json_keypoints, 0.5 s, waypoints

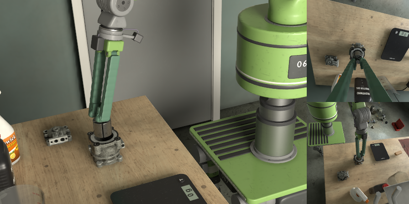R 324 -789 158, 9 -26 -96, 95 30 0, 14. Camera 1480 -1014 833, -83 28 -49, 35 94 -5
{"arm": {"points": [313.5, -757.8, 273.4, 307.6, -794.5, 158.0, 340.4, -784.1, 158.1]}}

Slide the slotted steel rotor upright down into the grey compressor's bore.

{"arm": {"points": [314.5, -757.1, 276.5, 315.4, -791.5, 161.0, 334.5, -785.5, 161.1]}}
